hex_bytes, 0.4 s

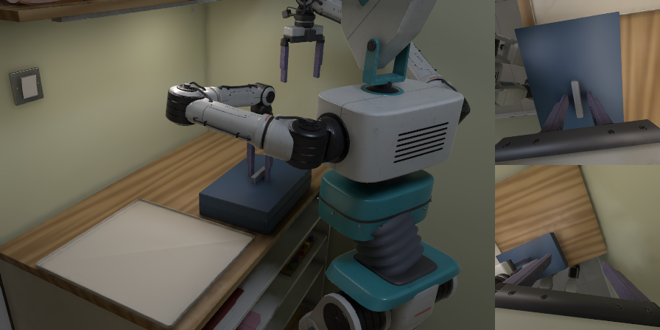R 189 377 1525, 0 100 0, 86 0 52, 128. L 51 630 1276, 0 100 0, -88 0 47, 46. Base. Camera 1523, 1 42 91, 100 -2 0

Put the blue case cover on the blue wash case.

8008008008008008000008017FB660800800800A48800800800
